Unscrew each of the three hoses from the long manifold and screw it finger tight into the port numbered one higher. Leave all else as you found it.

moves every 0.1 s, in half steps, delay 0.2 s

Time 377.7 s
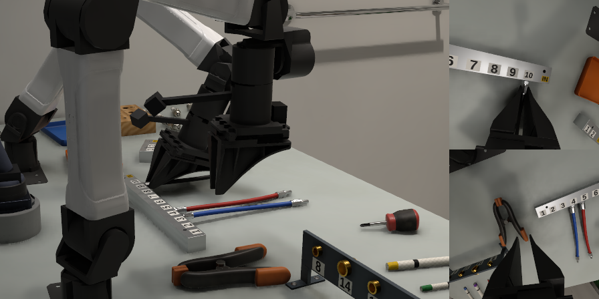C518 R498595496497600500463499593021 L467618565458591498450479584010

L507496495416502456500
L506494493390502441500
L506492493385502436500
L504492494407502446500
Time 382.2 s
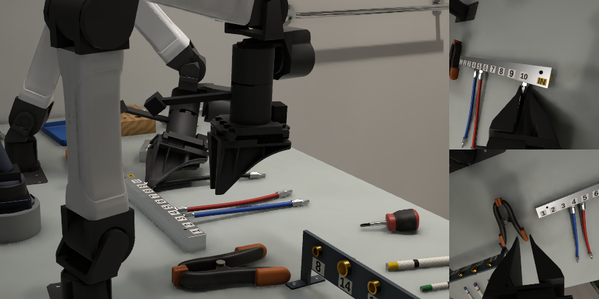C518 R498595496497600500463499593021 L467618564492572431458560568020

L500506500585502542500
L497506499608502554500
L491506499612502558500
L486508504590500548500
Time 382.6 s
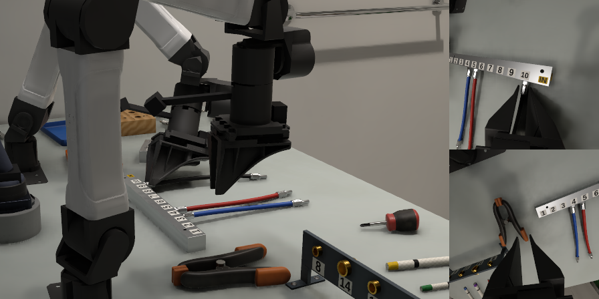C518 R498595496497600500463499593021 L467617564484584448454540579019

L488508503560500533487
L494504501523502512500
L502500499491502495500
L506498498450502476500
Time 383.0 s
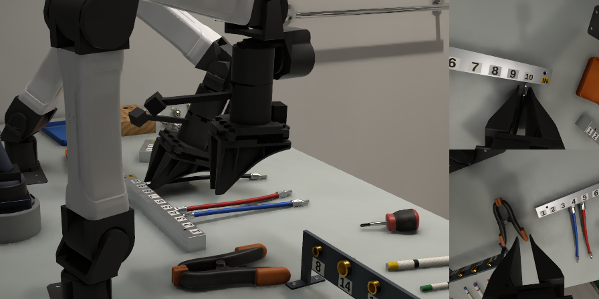C518 R498595496497600500463499593021 L466618565458591497450480585015

L510494498413502455500
L512492497389500439500
L512490497387500435500
L510490498409500446500
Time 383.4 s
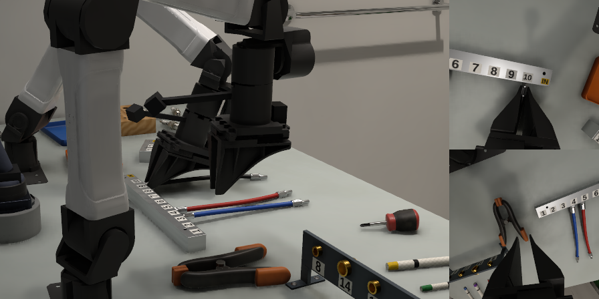C518 R498595496497600500463499593021 L467618565467592478449503586010

L508492499441500460510
L509490501478500479509
L509490501509502496500
L504498500548502521500
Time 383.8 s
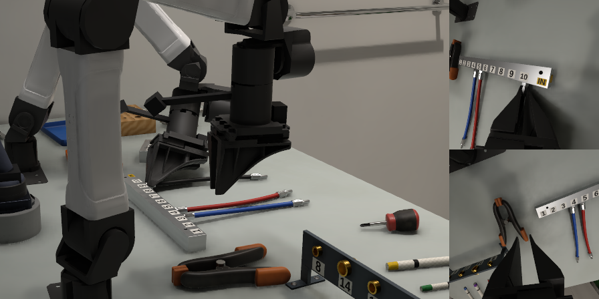C518 R498595496497600500463499593021 L467618564491572431457560568017

L501504502585502540500
L497504499608502554500
L491506499613500560500
L486508502591500550500
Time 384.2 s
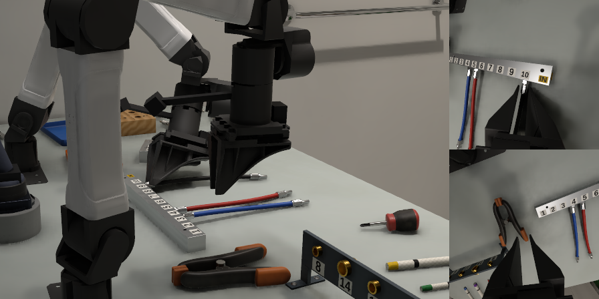C518 R498595496497600500463499593021 L468617564484584447454541579019

L486508502562502532487
L491502499523502512500
L501498497491502495500
L505498496451502477500
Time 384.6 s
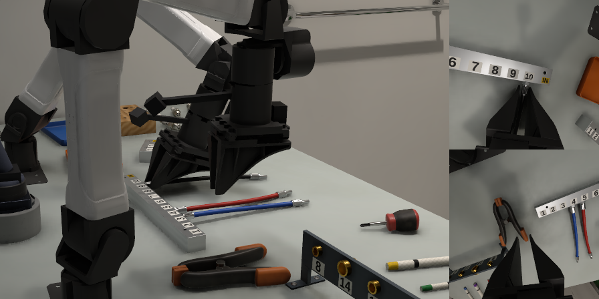C518 R498595496497600500463499593021 L466618565458591497450480585011

L509496496414502457500
L511494495387500440500
L511492495385500434500
L509492496408500444500
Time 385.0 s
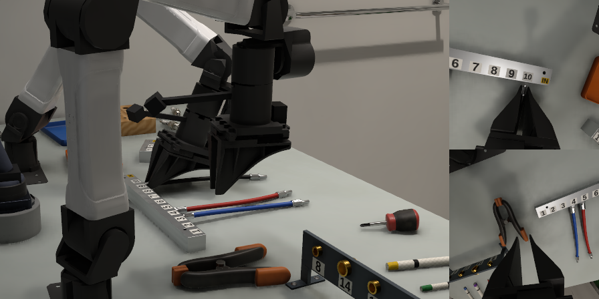C518 R498595496497600500463499593021 L467618565466592478449502586010

L508494499441500460510
L509492501479502481509
L508490499510502498500
L504496498548502521500
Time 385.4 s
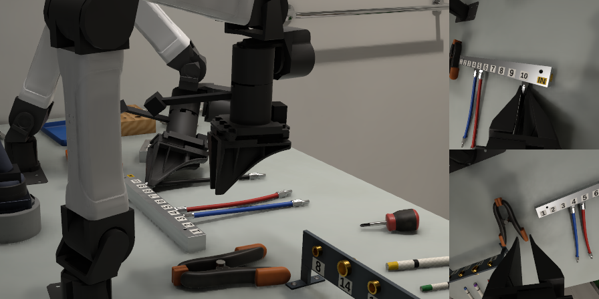C518 R498595496497600500463499593021 L467618564492572431458560568020

L500504500585502540500
L498506501608502554500
L492506501614500558500
L488508503592500547500
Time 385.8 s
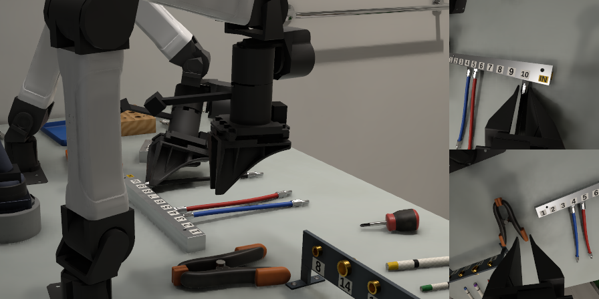C518 R498595496497600500463499593021 L468618564484584447454541579019

L488508503563502534487
L492506501532502519500
hold
hold
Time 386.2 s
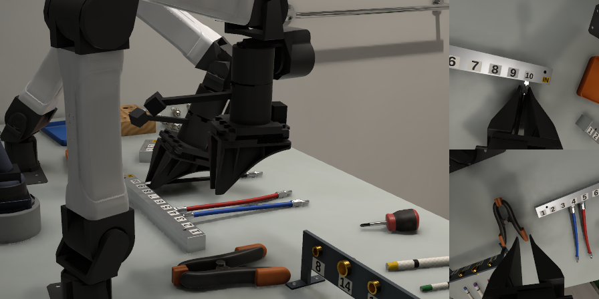C518 R498595496497600500463499593021 L467618565459591497450480585011

L497504499503500503500
hold
hold
L499502498496500500500
L504500498487500495500
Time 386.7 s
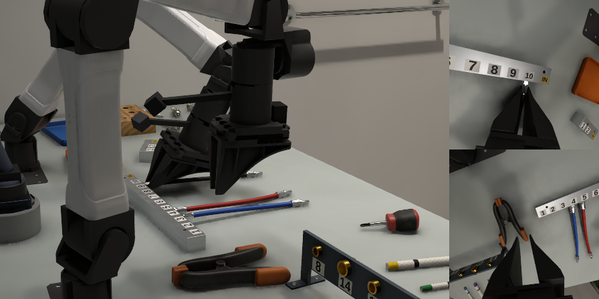C518 R498595496497600500463499593021 L466618565457590501451475584010

L506498498456500480500
L507496497427502462500
L509494496406502449500
L509492496402502444500
L508492499423502453500
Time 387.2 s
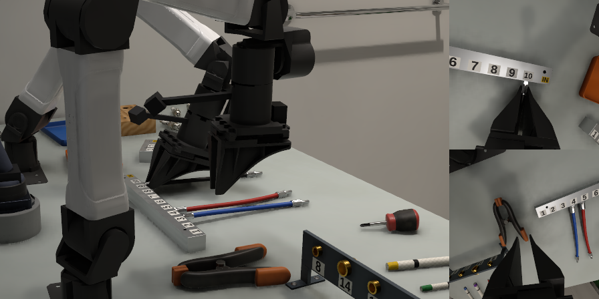C518 R498595496497600500463499593021 L467618565464592483449496586010

L506492498451502467510
L504492500482502484509
L502494499506502498500
L497500499538500518500
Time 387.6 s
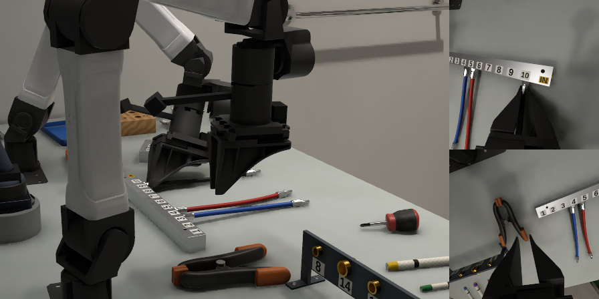C518 R498595496497600500463499593021 L468618564486581442455547576019

L496504500571500535500
L497504499591502546500
L493506499596502550500
L490506502576500541500
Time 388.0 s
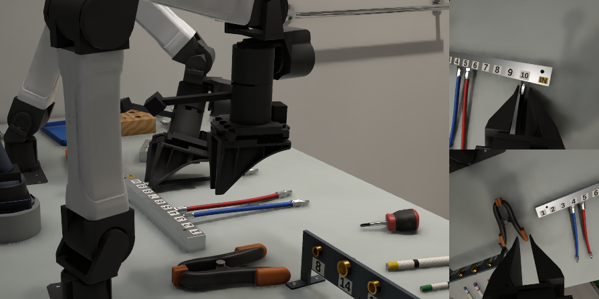C518 R498595496497600500463499593021 L467618564479588457452529582019

L490506502549500527487
L494502501520502511500
L501498497495502498500
L506498498461500480500
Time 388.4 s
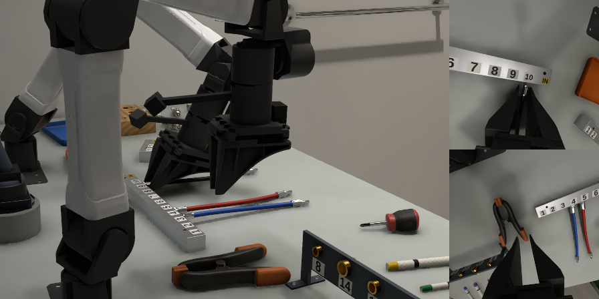C518 R498595496497600500463499593021 L466618565458591498451479584011

L507496497428502464500
L509494496406500449500
L509492496403500446500
L508492499424500454500
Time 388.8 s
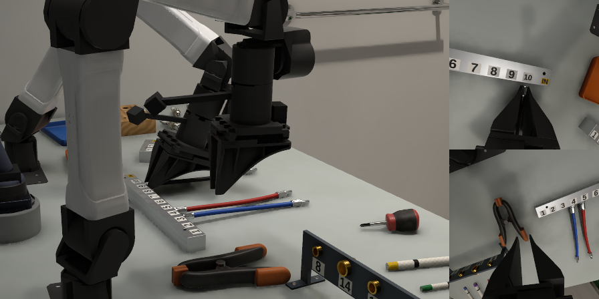C518 R498595496497600500463499593021 L466618564465592483450496586010

L508492499452502469510
L507492501482502484509
L507492501506502498500
L501498502538500516500
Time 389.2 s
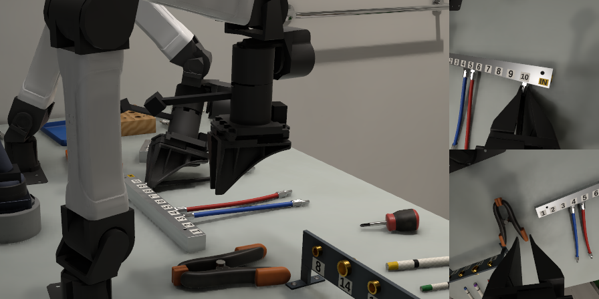C518 R498595496497600500463499593021 L467618564486581442454546576015

L499504503571500533500
L497504499591502546500
L491506499596502550500
L490506502576500541500
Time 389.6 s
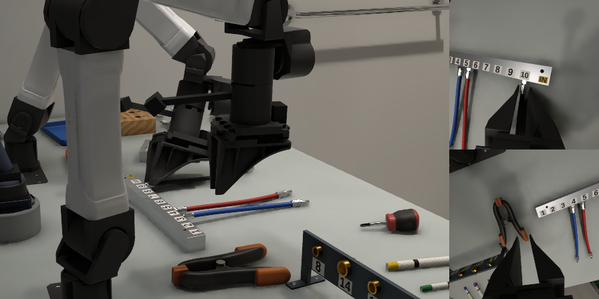C518 R498595496497600500463499593021 L467617564480588456452530582019

L491506504550500526487
hold
hold
L498504501506500504500
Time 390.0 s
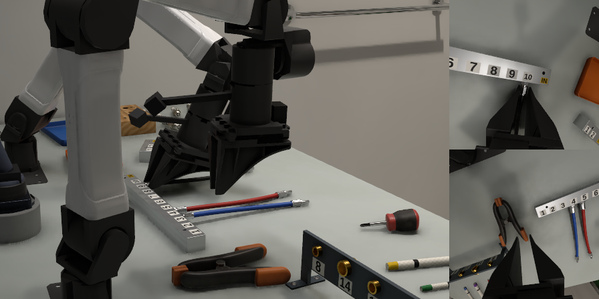C518 R498595496497600500463499593021 L466618565458591498451479584011

hold
hold
L499500498501500502500
L501498497497500499500
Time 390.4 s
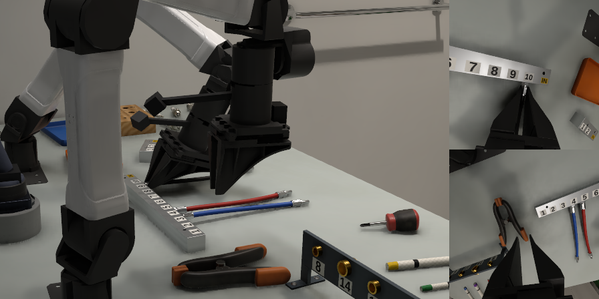C518 R498595496497600500463499593021 L466618565456590501451475584010

L501498497487502495500
L503498497475502487500
L502498495463502479500
L504496494457502477500
R500500500500500500500 L500500500509500505500
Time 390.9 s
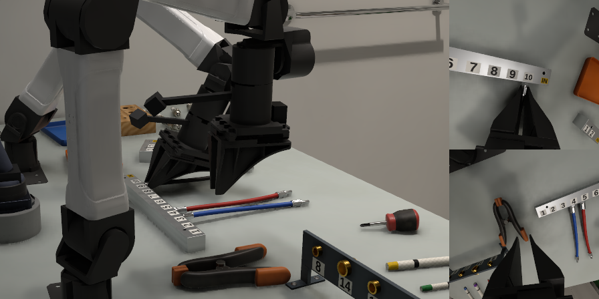C518 R498595496497600500463499593021 L466618565460591494450483585010

L500500500520500511500
hold
hold
L500498500
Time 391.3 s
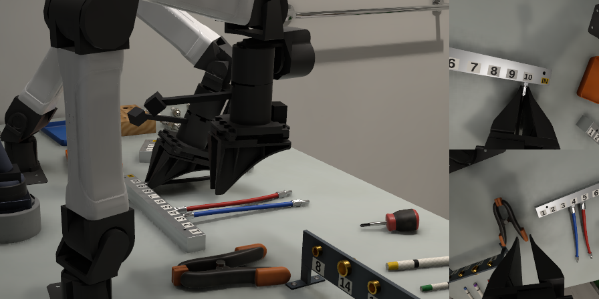C518 R498595496497600500463499593021 L466618565460592493451485586010

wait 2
L502498499498498501500
L502500499492498497500
L501498497486500493500
L501498497480500489500
L504498498477500488500
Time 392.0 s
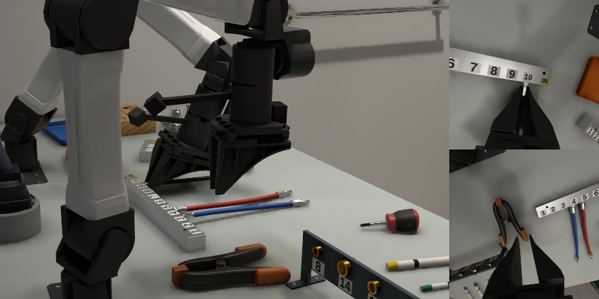C518 R498595496497600500463499593021 L466618565460592493450485586010

L504498498475500487500
L504496498475500487500
L504494498474500485500
L504494498474500485500
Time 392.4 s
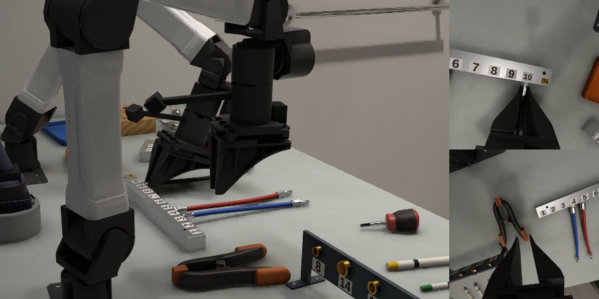C518 R498595496497600500463499593021 L467618565465592483450497586010

L504492498474500485500
L504492500477500486500
L504492500482500488500
hold
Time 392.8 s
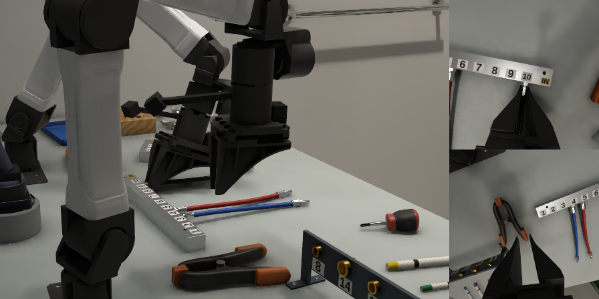C518 R498595496497600500463499593021 L467618565471591471450511586010

hold
L503492501495500493511
hold
hold
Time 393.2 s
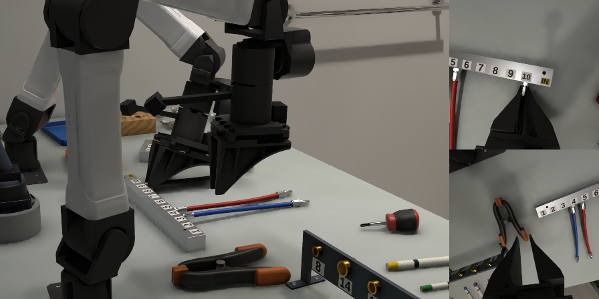C518 R498595496497600500463499593021 L467618564474590466450518585010

hold
hold
L503494501497500497500
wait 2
L512468502494500496509
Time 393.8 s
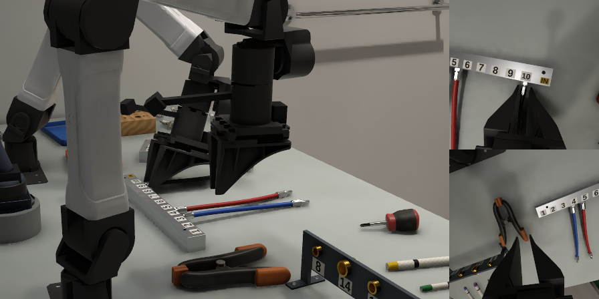C518 R498595496497600500463499593021 L467618565475590465450519585021

L520444500491500493500
L532434484480498485500
L538440462473496477500
L538458447467494473500
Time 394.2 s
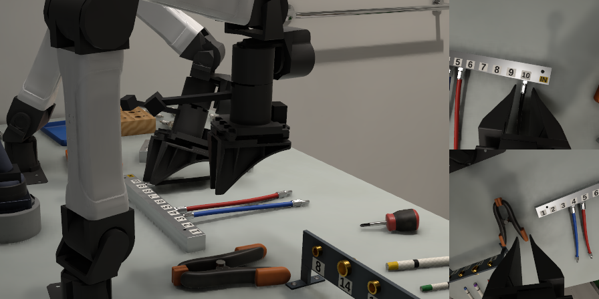C518 R498595496497600500463499593021 L468615565475590464451520585030

L540474441463494470500
L536486437463494470500
L529494431462496473500
L529500431462496473500
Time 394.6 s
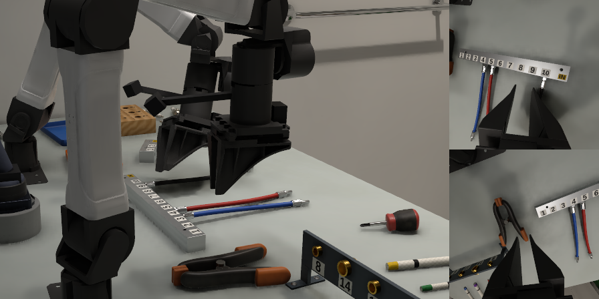C518 R498595496497600500463499593021 L474608558489585448452541578030

L529502435462496473500
L527502441467496475500
L523502447472498480500
L517502458478498483500
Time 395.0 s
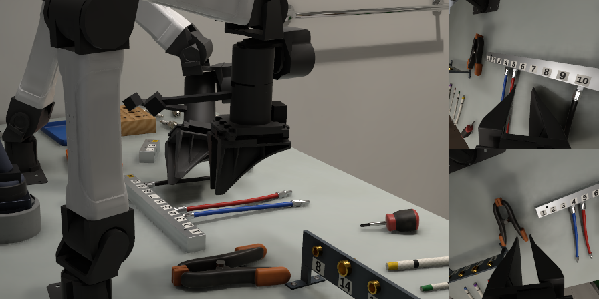C518 R498595496497600500463499593021 L480609547503573431459564565030

L508506468482500488500
L500508480
hold
L496508495
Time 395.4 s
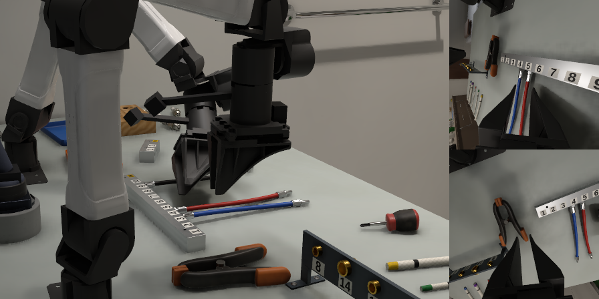C518 R498595496497600500463499593021 L484609540512562422466576555030

hold
hold
hold
L489514496
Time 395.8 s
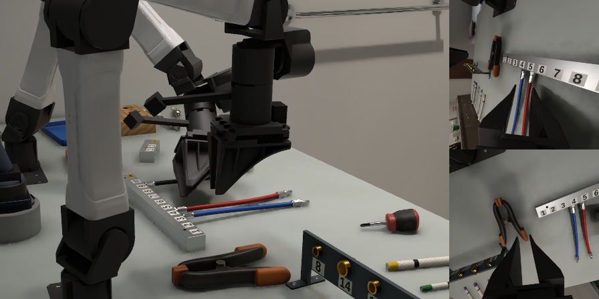C518 R498595496497600500463499593021 L485610539513560421467578554030

L488520492497504503500
L486526488
L487530486497506503500
L488532481
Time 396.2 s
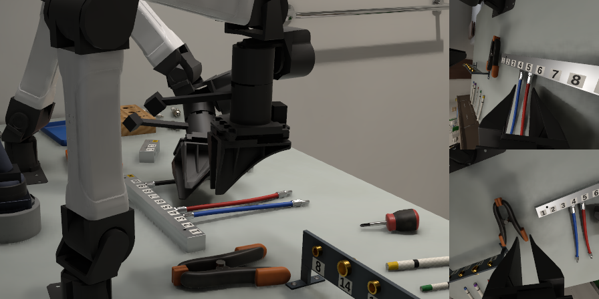C518 R498595496497600500463499593021 L484611539513560421467578554030

L488534477499504503500
L488530477
L489526481499502503493
L494522487
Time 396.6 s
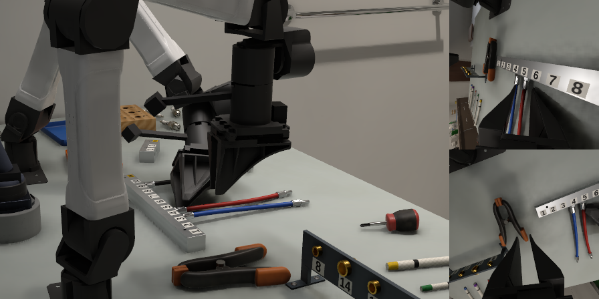C518 R498595496497600500463499593021 L483615536511559420468578554030

L493518490
hold
L493514494
hold
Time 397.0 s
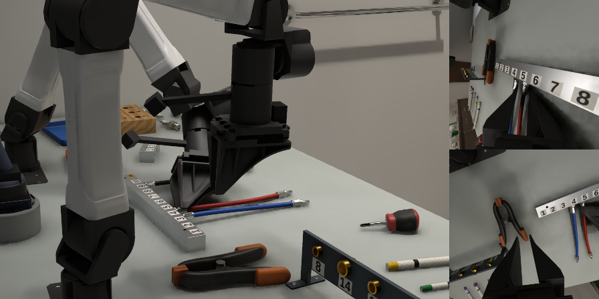C518 R498595496497600500463499593021 L483617534511559420469579553023

L494514496502500504496
hold
hold
hold
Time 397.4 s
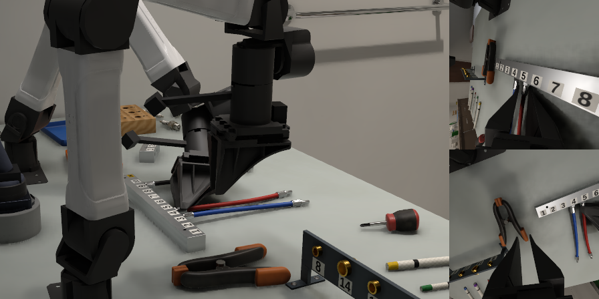C518 R498595496497600500463499593021 L483617534511559420468579553019

L493514499503500503487
hold
hold
hold
hold
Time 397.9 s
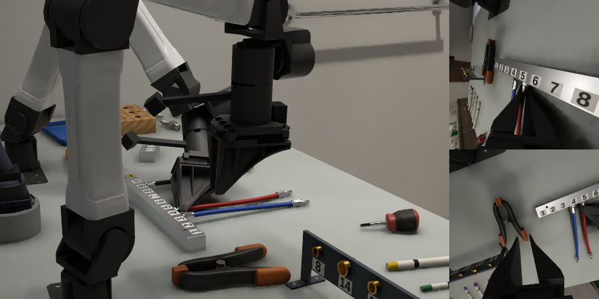C518 R498595496497600500463499593021 L483617534511559420468578553010

hold
L497512497507502506500
L498514496516502511500
L497516497538502523500
L496516500563502534500
L494516501579504542500
L493514503588506547500
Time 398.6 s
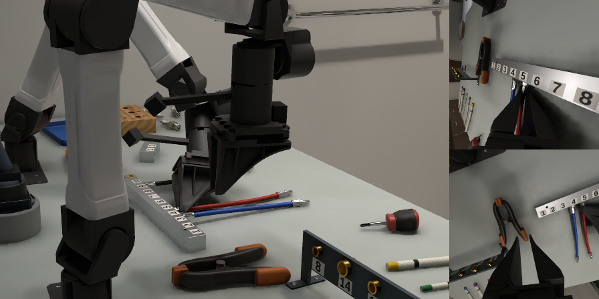C518 R498595496497600500463499593021 L483617534506568427463569562010

L493512503589506549500
L493508503584506544500
L493506503564506533500
L492504501540506522510
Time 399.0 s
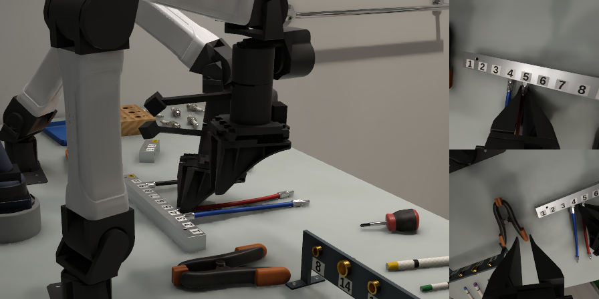C518 R498595496497600500463499593021 L483619534483593467451521585010

L494504501520504511500
L495504498509504505500
hold
L499508498
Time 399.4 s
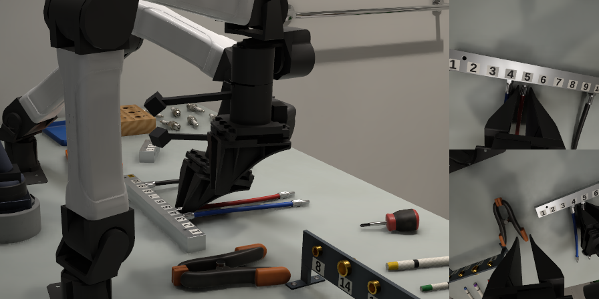C518 R498595496497600500463499593021 L482618535471595490452495587020

hold
hold
hold
L499496498497498499500
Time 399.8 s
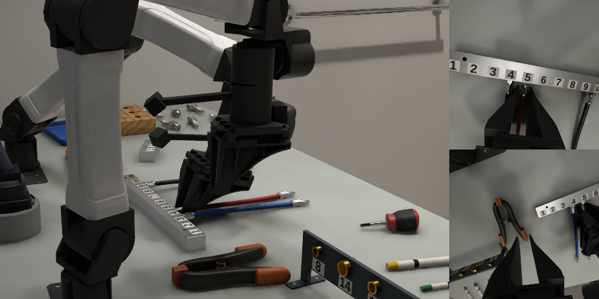C518 R498595496497600500463499593021 L482618534471595490452495587020

L500488496489496494500
L500488496465496480500
L500486496442496466500
L503482501422498455500
L504482500416498451500
L500486500414500452500
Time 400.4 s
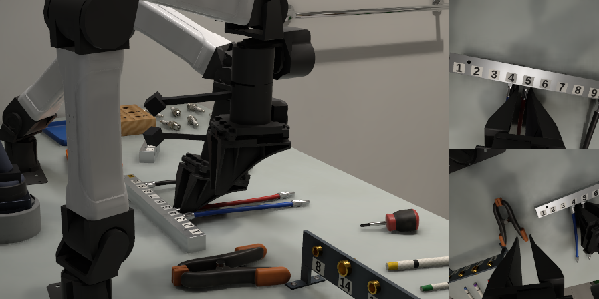C518 R498595496497600500463499593021 L482619534479594474450512586020

L494488501420500456500
L493488503440502467500
L493486503462502477486
L496488502480502489500
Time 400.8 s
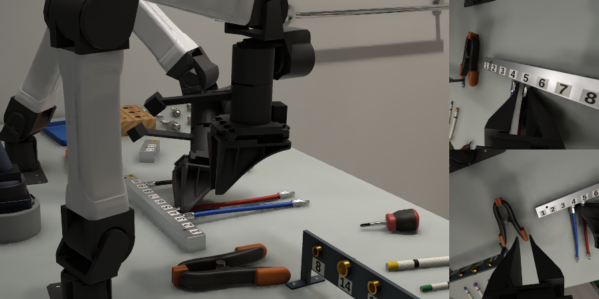C518 R498595496497600500463499593021 L483617533504573432460563566020

hold
hold
hold
hold
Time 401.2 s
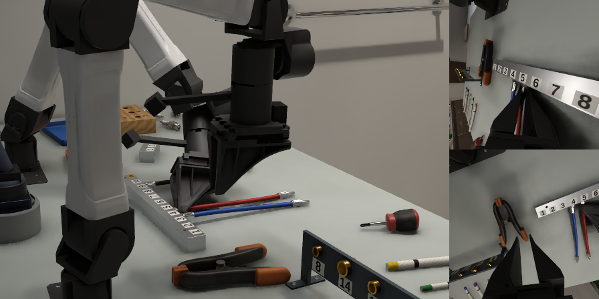C518 R498595496497600500463499593021 L483617534509562422466576556010

L495502498500500500500
L494516496509500505500
L493520499531500517500
L494522501559500531500
L493522503579500542500
L493522503589500549500
L493520503591500550500
